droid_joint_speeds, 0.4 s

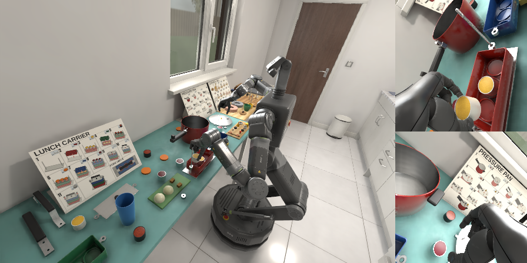R joints 102 44 -91 139 -120 91 -86, 379 -116 194, 1 1 -100, 100 0 1, 32, tips 15 14 125, 15 79 125, 6 44 74, -10 40 66, -21 40 59. L joints -25 44 45 137 74 -84 -31, 291 384 108, 13 16 -98, -77 64 0, 26, tips 15 -18 124, 15 -74 125, 7 -45 63, -10 -43 56, -22 -42 51. Torso joints 259. Base. Camera -116 1100 764, 43 -74 -51, -83 -55 9

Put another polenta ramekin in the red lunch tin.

[0.00, 0.00, 0.00, 0.00, 0.00, 0.00, 0.00, 0.67, 0.000, 0.000, 0.000, 0.000, 0.000, 0.000, 0.000, 0.000, 0.000, 0.000, 0.000, 0.000, 0.000, 0.000, 0.000, -0.01, -0.01, -0.01, 0.00, -0.02, 0.01, -0.01, 0.89, 0.000, 0.000, 0.000, 0.000, 0.000, 0.000, 0.000, 0.000, 0.000, 0.000, 0.000, 0.000, 0.000, 0.000, 0.000, 0.000, 0.000, 0.000, 0.000]
